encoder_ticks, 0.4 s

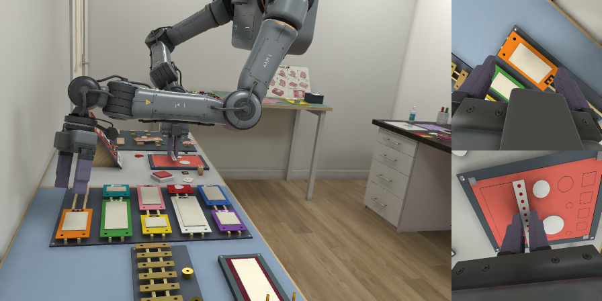R joints 59 26 -106 109 -70 -36 80, 271 -94 858, 0 0 -100, -100 -1 0, 13. L joints 19 16 -6 80 1 -91 26, 567 390 927, 13 30 -95, 45 -87 -21, 94. Torso joints 637. Base. Camera 475 1273 1276, -27 -92 -27, -96 25 10
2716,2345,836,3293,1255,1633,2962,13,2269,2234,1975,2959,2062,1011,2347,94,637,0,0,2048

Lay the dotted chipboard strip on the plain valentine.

2697,2340,831,3262,1284,1625,2933,9,2269,2234,1975,2959,2062,1012,2347,94,638,0,0,2048
